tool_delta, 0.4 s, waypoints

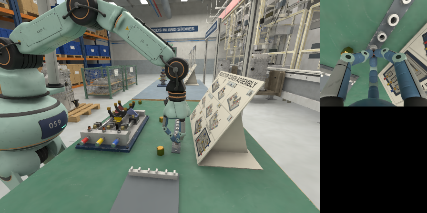R 57 278 498, 0 100 0, 99 0 -15, 4, tips 0 -9 146, 9 5 146, -9 5 146. Base. Camera 1120, 0 29 96, 100 2 0

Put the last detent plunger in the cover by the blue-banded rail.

R500491475500500500496t500509495i488494493m512493492 B500500500
